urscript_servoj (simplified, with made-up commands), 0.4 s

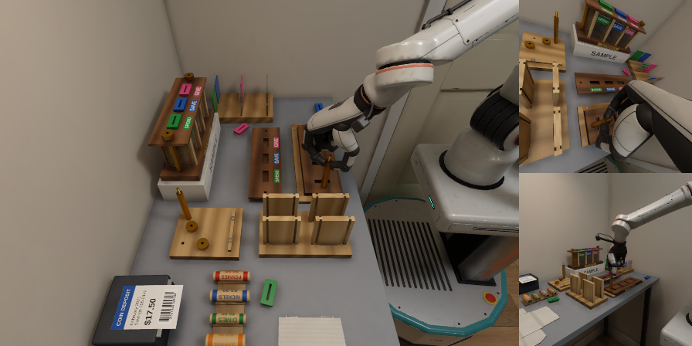R joints -25 -5 120 -45 64 59, 501 138 102, -14 12 -98, 79 -59 -19, 2, tips 25 50 154, 26 82 157, 9 64 89, -14 60 80, -31 59 73. Torso joints 377. Base. Camera 610 645 620, 9 -67 -73, -100 -9 -3
servoj([-0.4344, -0.0892, 2.0992, -0.7922, 1.1144, 1.0311])
rq_move(252)
set_thumb([0.025, 0.050, 0.154])
set_index([0.026, 0.082, 0.157])
set_middle([0.009, 0.064, 0.089])
set_ring([-0.014, 0.060, 0.080])
set_little([-0.031, 0.059, 0.073])
set_torso([0.377])
set_base([0.000, 0.000, 0.0000])

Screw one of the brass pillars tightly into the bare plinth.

servoj([-0.4862, 0.0969, 1.8905, -0.9049, 1.6182, 1.6124])
rq_move(255)
set_thumb([0.025, 0.060, 0.150])
set_index([0.028, 0.070, 0.150])
set_ring([-0.014, 0.061, 0.080])
set_little([-0.030, 0.059, 0.073])
